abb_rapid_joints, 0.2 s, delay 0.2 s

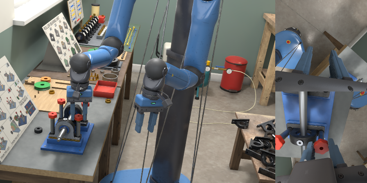R joints -27 21 80 0 -101 150, 510 6 134, 0 0 -100, -84 54 0, 35. L joints 10 -4 120 0 -108 -119, 419 276 179, 14 2 -99, 94 -32 12, 40. Torso joints 781. Base. Camera 1267 1032 832, -66 -63 -41, -72 69 9
T_ROB_R: MoveAbsJ [-27.3,21.2,79.9,-0.2,-101.2,149.8], vmax, fine, tool0;
T_ROB_R: g_MoveTo 35.0;
T_ROB_L: MoveAbsJ [10.3,-3.8,120.0,0.2,-108.4,-119.1], vmax, fine, tool0;
T_ROB_L: g_MoveTo 40.4;
Set_torso [781.4];
Set_base [0.0,0.0,0.0];

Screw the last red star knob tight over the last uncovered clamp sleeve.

T_ROB_R: MoveAbsJ [-27.4,21.2,79.9,-0.2,-101.1,138.6], vmax, fine, tool0;
T_ROB_R: g_MoveTo 50.0;
T_ROB_L: MoveAbsJ [10.3,-3.8,120.1,0.2,-108.4,-119.1], vmax, fine, tool0;
Set_base [-0.1,-0.1,0.0];
